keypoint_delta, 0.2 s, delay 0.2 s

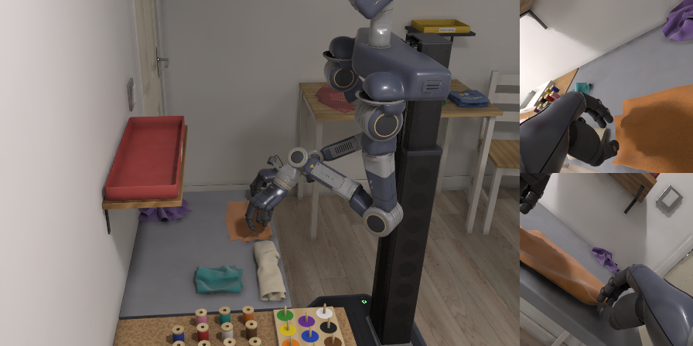R -3 921 1658, -49 87 -11, -84 -50 -20, 0, tips 16 42 123, 24 55 125, 6 53 124, -10 43 56, -22 42 51. L 1 891 1439, -11 99 -5, 82 12 56, 28, tips 15 -26 124, 23 -69 125, 6 -68 125, -10 -40 66, -22 -40 59. Base. Camera 942, 0 44 90, 100 0 0

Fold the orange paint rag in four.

R500500500t501516493i498490496m500492496r500500500l501500501 L471517487516497519531507502t500500500i500500500r500500499l500500500 B500500500
